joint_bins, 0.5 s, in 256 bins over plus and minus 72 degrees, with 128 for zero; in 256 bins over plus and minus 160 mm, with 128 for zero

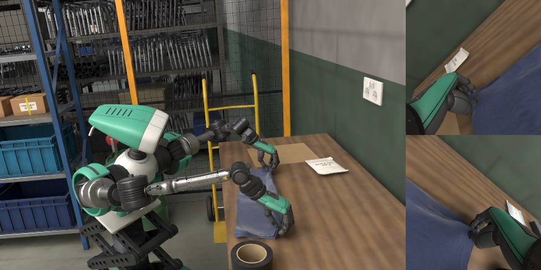R joints 129 8 -98 45 103 -61 4, 759 12 27, 0 1 -100, 84 55 0, 0, tips 18 44 122, 22 60 126, 3 58 125, -12 53 121, -28 55 109. L joints 141 83 -95 122 70 -95 66, 527 369 28, 0 1 -100, -84 -54 0, 1, tips 18 -44 121, 21 -60 125, 4 -60 124, -13 -56 121, -28 -58 109. Torso joints 66. Camera 1200 -800 642, -62 72 -31, 77 63 -10

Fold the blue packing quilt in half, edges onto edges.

126 124 129 121 128 128 125 0 128 128 128 128 128 128 128 128 128 128 128 128 128 128 128 126 128 127 126 127 130 127 1 128 128 128 128 128 128 128 129 128 128 128 128 128 128 128 128
